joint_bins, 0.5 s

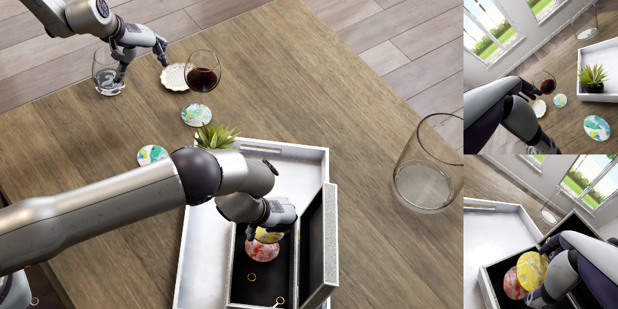R joints 21 68 71 70 -15 -81, 622 -399 121, 1 0 -100, 93 -37 1, 45, tips 16 2 137, 27 97 138, 6 31 80, -11 28 70. L joints -3 60 96 -137 16 120, 656 76 262, 0 0 -100, -98 21 0, 106, tips 16 12 136, 28 -115 137, 5 -116 138, -18 -116 134. Camera -165 -805 1557, 49 34 -80, 67 -73 10

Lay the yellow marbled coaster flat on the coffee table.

122 127 141 101 120 161 73 128 128 128 128 128 128 128 129 127 128 128 128 128 128 128 128 128 128 255 128 128 128 128 128 128 128 128 128 128 128 128
